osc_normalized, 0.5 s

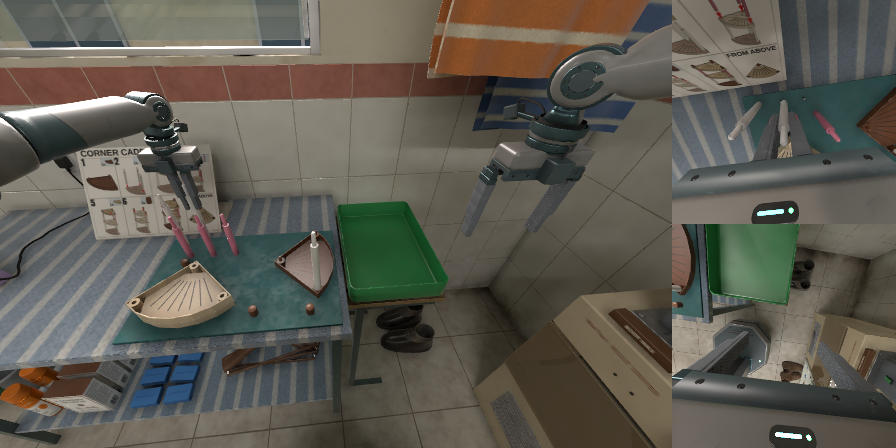R 476 -369 267, 0 0 -100, 0 -100 0, 128. L 754 359 170, 0 0 -100, 0 -100 0, 17. Base. Camera 140 -7 582, 76 -7 -64, -9 -100 0

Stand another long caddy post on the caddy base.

[-0.001, -0.003, -0.001, 0.000, 0.000, 0.000, -1.00, -0.012, -0.729, 0.097, 0.000, 0.000, 0.000, 1.00, 0.000, 0.000, 0.000]
